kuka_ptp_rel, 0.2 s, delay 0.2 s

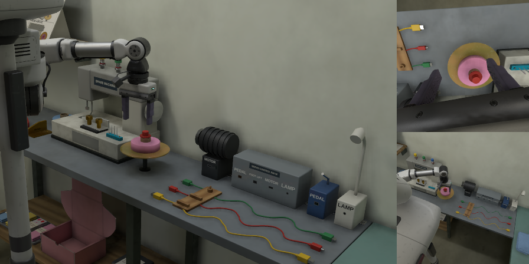R joints -59 95 81 121 81 95 108, 649 -14 211, 1 0 -100, -16 99 0, 80. Torso joints 618. Base. Camera -464 -1099 708, 75 57 -33, 61 -79 5

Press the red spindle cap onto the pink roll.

PTP_REL {A1 -0.02, A2 -0.43, A3 -0.66, A4 0.55, A5 -0.07, A6 0.67, A7 -0.59}
